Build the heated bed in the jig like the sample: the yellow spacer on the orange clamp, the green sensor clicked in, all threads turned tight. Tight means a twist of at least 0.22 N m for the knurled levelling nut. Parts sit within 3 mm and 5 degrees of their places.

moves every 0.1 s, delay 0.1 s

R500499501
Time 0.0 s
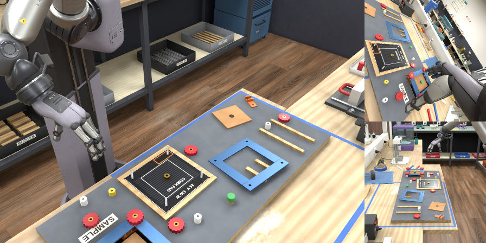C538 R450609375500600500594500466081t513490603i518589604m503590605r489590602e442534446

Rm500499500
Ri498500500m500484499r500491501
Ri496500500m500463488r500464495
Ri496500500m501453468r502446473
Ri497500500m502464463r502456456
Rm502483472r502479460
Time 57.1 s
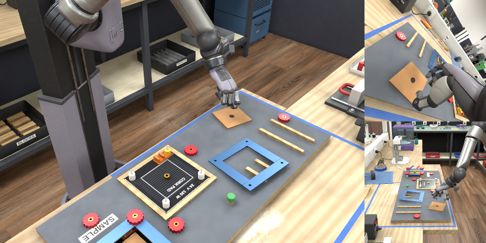C538 R534650465500600500547500412027t513512591i514566591m505537563r492534555e476548478

R500508503e505508491
R499504501500500500500
R500502500
R500502500
R500501500
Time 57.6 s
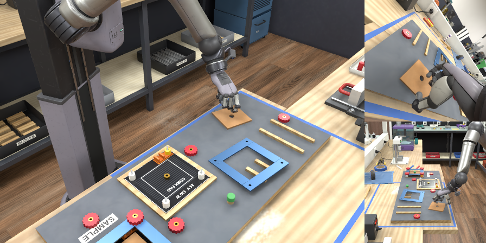C538 R534654466500600500547500412028t513511591i513567591m505537563r492534556e478550476

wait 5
R499500500
hold
hold
hold
R500502501501501500500
R500505501503501501500
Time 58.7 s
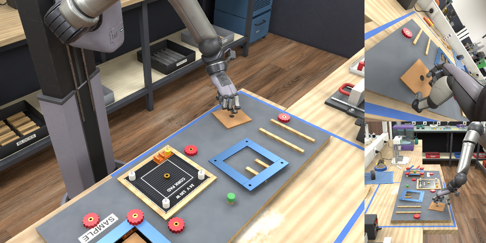C538 R534654466500600500547500412028t513511591i513567591m505537563r492534556e478551476

R500509501
R500510501
R499509500
R500505501
hold
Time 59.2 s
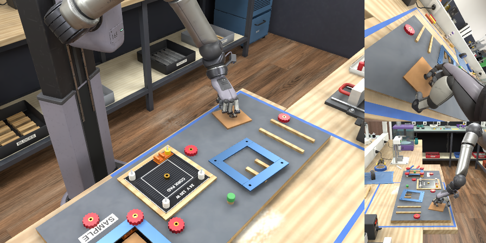C538 R534658466499600503546503411028t513511591i513567591m505537563r492534556e480553475

hold
Rt500504500i500496501
Rt500505500
R499501501i501495501
Rt501503500i501495500
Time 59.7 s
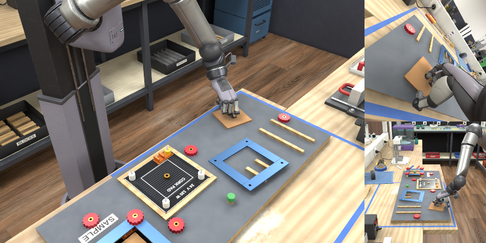C538 R534658466499600503546503411022t513516591i514563592m505537563r492534556e480554475

Ri501495500
Rt500497500i501495500
R500500500t500498499i500499499
Rt499502499i500497498m500500498r500500498
Ri500497498m500500497
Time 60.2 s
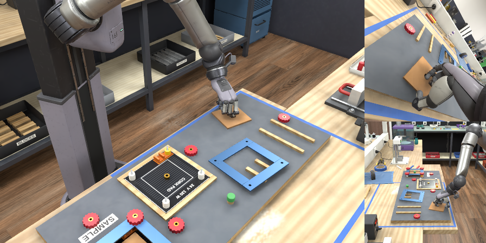C538 R534659466499600503546503411021t513515590i514559591m505537562r492534555e480554475

Rt500504500r500500497
Ri501495499m500500497
Rt500504499m500500497r500500498
Rt500505498i501493498r500500498
Rm500500497r500500498
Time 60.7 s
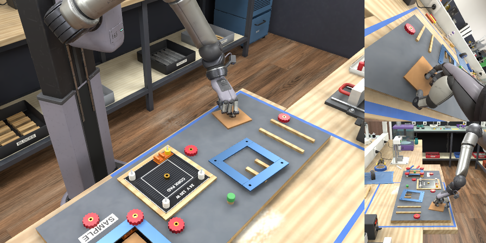C538 R534658466499600503546503411020t514516591i514560591m505537557r492534551e480553475

R500498500
R498489498m500500498r500500498
R495479494500499500500m500500498r500500498
R487473485500497500500
R479474475500496500500
R474479467499496500500m500501498r500501499
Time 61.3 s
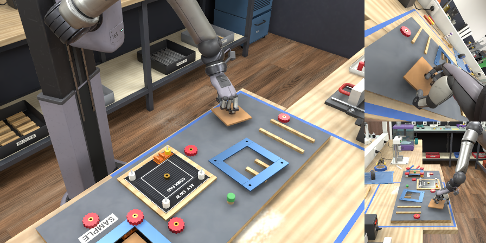C538 R532652463499600503548503412020t514516591i514560592m505537554r492534549e474546471

R472485464500496500500e476478486
R471490463500495500500e478482486
R471493463500494499500
R470495462499494499500r500501499
R470496462499494500500
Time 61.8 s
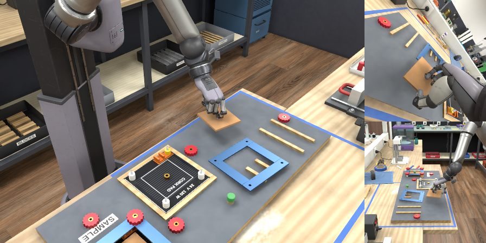C538 R520646446500600502555502417020t514516591i514560592m505538553r492535548e464539464

R470498462499494500500
R470499463499494500500
R470500463499494500500
R471499463499494500500
R471499462499494500500
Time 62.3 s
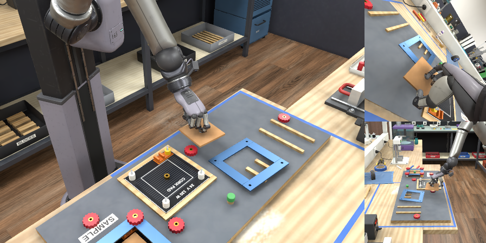C538 R506645429500600501563501422020t514516591i514560592m505538553r492536547e452537449

R471499463500494500500
R470501463500495500500
R470502463499495499500
R471505463499496499500
R472508465499496500500
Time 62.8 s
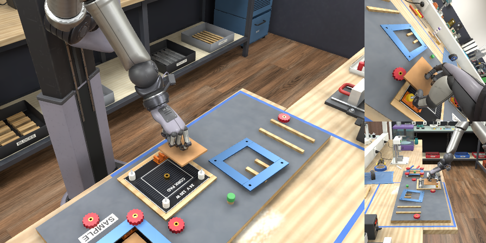C538 R493646411501600501569500428020t514516591i514560592m505538553r492536547e436540436

R479514473499497500500
R486518483e481521477
R493516492500499500500
R497510497
R500504500
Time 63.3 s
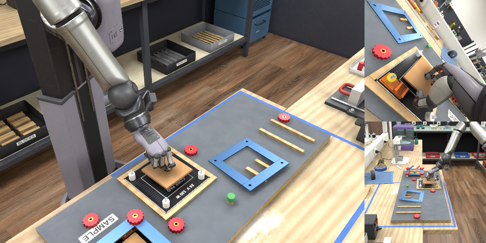C538 R486652402501600501572500430020t514516591i514560592m505538553r492536547e428547428

R501502501
hold
R500501501
hold
R500500501
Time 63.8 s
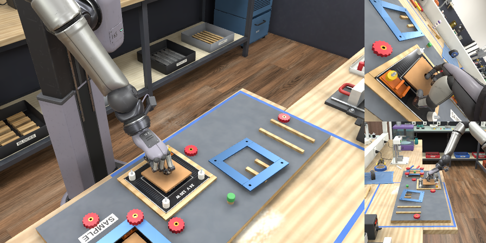C538 R486654401501600501572500430020t514516591i514560592m505538553r492536547e428547427

hold
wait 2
R500499500502500499500
R501499500503500499500
R501499500504501498500
hold
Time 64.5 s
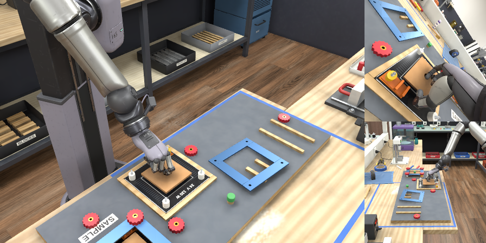C538 R486654401502600503572501430020t514516591i514560592m505538553r492536547e428548427

R500501501
hold
R500502501
R500502501
R500502501
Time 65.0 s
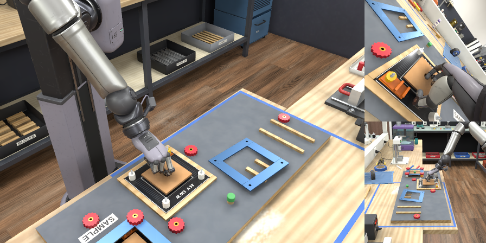C538 R486654401503600505571502430020t514516591i514560592m505538553r492536547e427549426

hold
R500501501
R500500501
hold
hold
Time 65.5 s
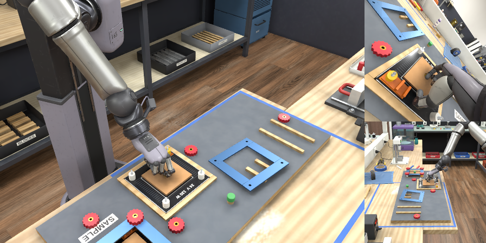C538 R486655401503600505571501430020t514516591i514560592m505538553r492536547e427549426

Rt500502499i501496499
Rt500501500i500499500
Rt500498500i500502500
Rt499497500i499503500
Rt499495500i499505500
Rt499497500
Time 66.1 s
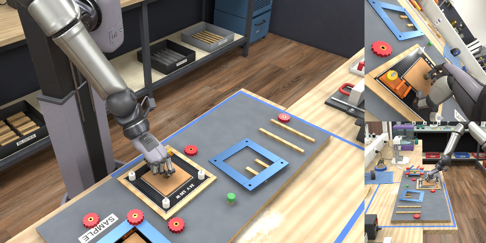C538 R486655401503600505571501430024t513513591i514562592m505538553r492536547e427549426

Ri500504500
Ri500503500
R501493500
R503481500m500499503r500499503
R511469496499500501500m500499505r500499504
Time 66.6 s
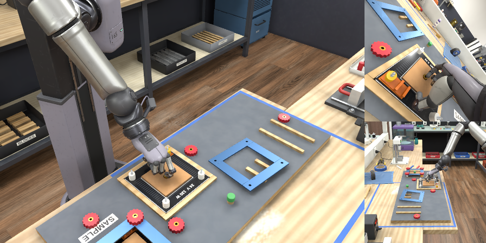C538 R486653401503600505571502430028t513512591i513566592m505538553r492536548e427547427

R524463489497500502500t501501500r500498505
R533468484496500502500m500500505r500499505
R535481484497500502500m500500505
R527492488r500500503
R515498494
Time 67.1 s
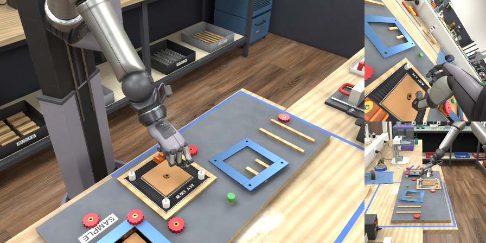C538 R498642395500600501571501430026t513513591i513566592m505537561r492534554e443540439

Rm500500501
hold
hold
Ri500500501
Rt500496506i499505508
Rt501489512i499514513
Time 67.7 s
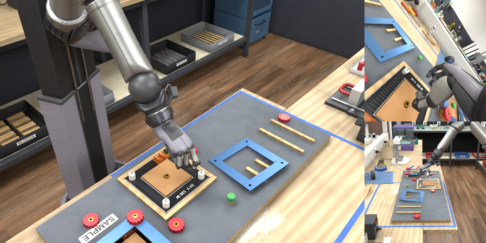C538 R500642394500600501571501430028t514512592i513568594m505537562r492534555e445540439

Rt500481512i500518511
Rt501482507i501513505
Rt499487501i501508500
Rt499494499
hold
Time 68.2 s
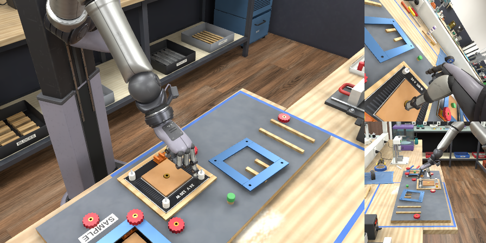C538 R499642394500600501571501430060t513490603i513587605m505537562r492534555e445540439

hold
R510499496t499508501i499492501
R521499489t499511501i499488501
R538499481499500500500t500513501i500488500
R550500475t500512500i500494499
R556503473499499500500t500512500i500493499
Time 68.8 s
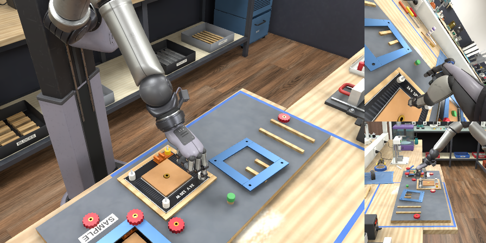C538 R510642388500600500571501430039t513503605i513573606m505537562r492534555e457546442

R554507475t500505500i500497500
R541512481499499499500t501519498i502480498m500500499r500500498
R527514488t500503500i500495500m500500501r500500501
R512512494t500499500r500500501
R504508498t499496500m500500501r500500501
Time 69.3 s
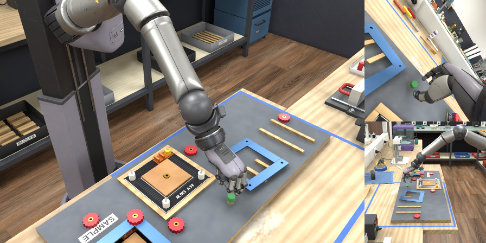C538 R528647380500600500572500431022t513515604i513563605m505537562r492534556e471561443

R500504500
R499502501
hold
hold
hold
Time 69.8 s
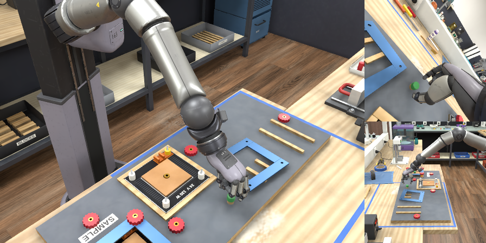C538 R528649380500600500572500431025t512514604i513565605m505537563r492534556e471562443

R500499501
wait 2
R500504502t500504500i500495500
R501509502t500505500
R501512502i500494500
R501510501500500501500t500504500i500494500
R500506501t500504500i500494500
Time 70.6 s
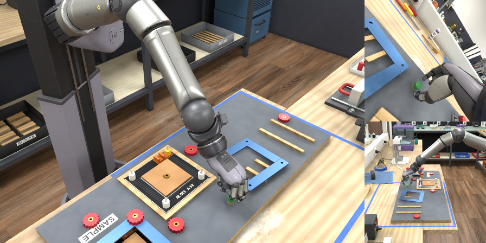C538 R528652380500600500572500431018t512518604i513559606m505537563r492534556e472565442

Ri500494500
Rt500503500i500494500
Rt500504500i500494500
Rt500504500i501494500
Rt500504500i500499499
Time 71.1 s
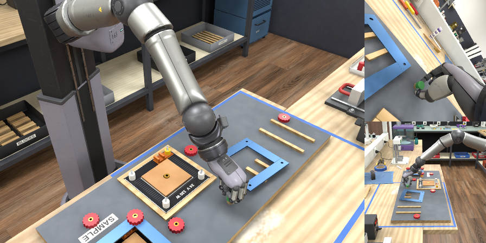C538 R528653380499600500572500431009t513523604i513552606m505537563r492534556e473565442

Rt500503499i501493498
Rt501509497i502487495m500500497r500500498
Rt501515495i503481493
Rt501516495r500500497
R499499502t502514496i503485494m500500497
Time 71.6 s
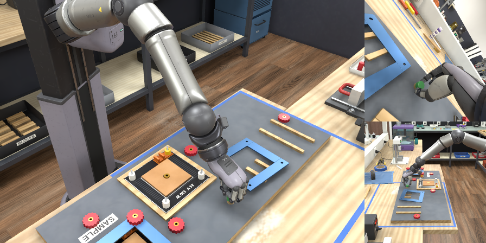C538 R528653380499600500572500431007t512524604i513550605m505537560r492534554e473565442

Rt501508498i502490497r500500498
Rm500500497r500500498
Rt501509498i501489496m500500497r500500498
Rt502511497i502486495r500500498
R499497502t502513496i503484494m500500498r500500498
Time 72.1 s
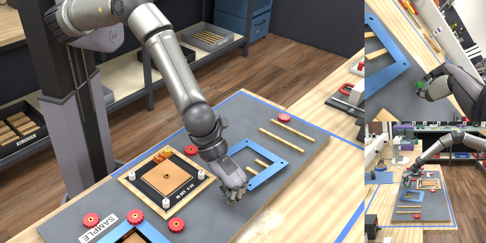C538 R528653380499600500572500431007t512524604i513551606m505537556r492534551e473565442

R496490503t502515495i503483493m500500498r500500498
R490482506t502516495i503482493m500500498r500501498
R473481512
R456485520m500501498r500501499
R444492526t502510497i500487495r500501499
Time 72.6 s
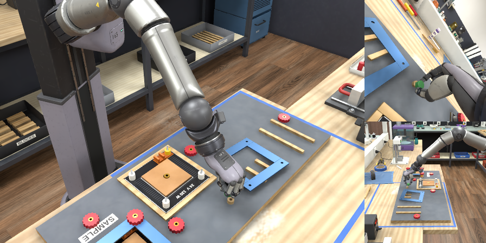C538 R523649382499600500572500430007t512525604i516550606m506537554r492535548e466555441

R440497528t503511497i499486495
R442499529501499500500t504513497i500484494
R445499528t504515495i501483493e438482482
R455499523t504517495
R467500517
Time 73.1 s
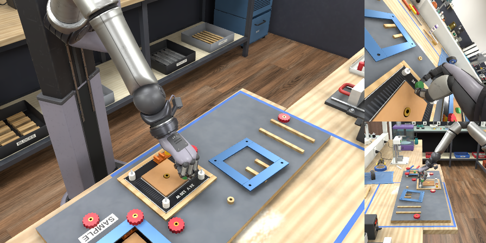C538 R498647394500600500572500431008t513523604i513549605m506538552r492536547e439544433

R482502510t502517495
R493504505t500512497i502489496
R498504502t499508498i501493498
R500503500m500500501
R500501500t500508498
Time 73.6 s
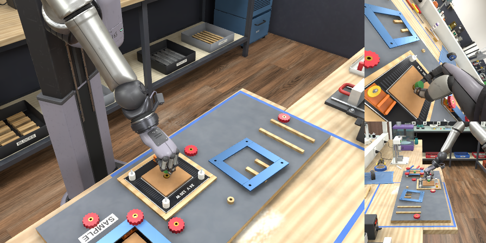C538 R491649397500600500572500431008t514523604i513550606m506538552r492536547e434544431

hold
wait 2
R500500500
R500500499
R500501499
R500502499
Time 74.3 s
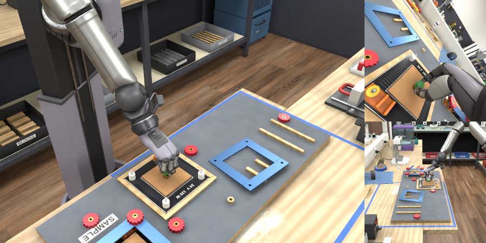C538 R491649396500600500572501431008t514523604i513550606m506538553r492536547e434545431

R500503500
R500503501
R500503501
R500505501t500509498i502490497
Rt499507498i501491497
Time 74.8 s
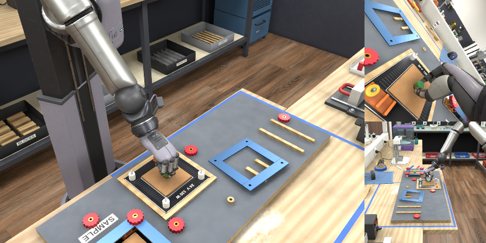C538 R491651396500600500572501431008t514523604i513550606m506538553r492536547e434546429

hold
R500499501t499510498i501490497
Rt500511497
hold
Ri502490496
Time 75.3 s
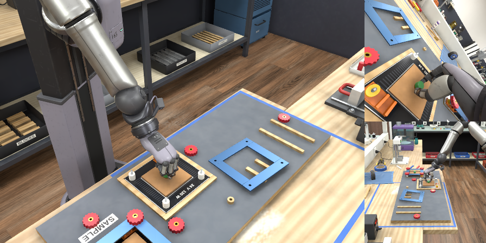C538 R491651396500600500572501431008t513523604i513550606m506538553r492536547e434546429

hold
hold
R500500501t500508499i501492498
R500501501t500512497i501488496
R500502501t501516495i503484494
